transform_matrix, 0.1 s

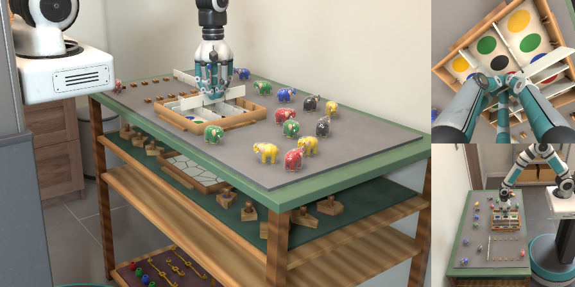R 510 15 83, -2 -7 -100, -2 100 -7, 10, tips 0 -9 146, 9 -2 150, 8 13 146, -8 12 146, -11 -3 147. Base. Camera -309 -1164 522, 53 76 -38, 82 -57 0
matrix: -0.999 -0.022 -0.024 0.510 -0.020 0.997 -0.074 0.015 0.025 -0.074 -0.997 0.083; gripper: 0.010; thumb: 0.000 -0.009 0.146; index: 0.009 -0.002 0.150; middle: 0.008 0.013 0.146; ring: -0.008 0.012 0.146; little: -0.011 -0.003 0.147
base: 0.000 0.000 0.000

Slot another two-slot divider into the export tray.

matrix: -0.999 -0.020 -0.028 0.510 -0.017 0.996 -0.088 0.015 0.029 -0.087 -0.996 0.079; gripper: 0.000; thumb: 0.000 -0.005 0.144; index: 0.003 0.003 0.146; middle: 0.006 0.008 0.145; ring: -0.006 0.008 0.145; little: -0.006 0.000 0.144
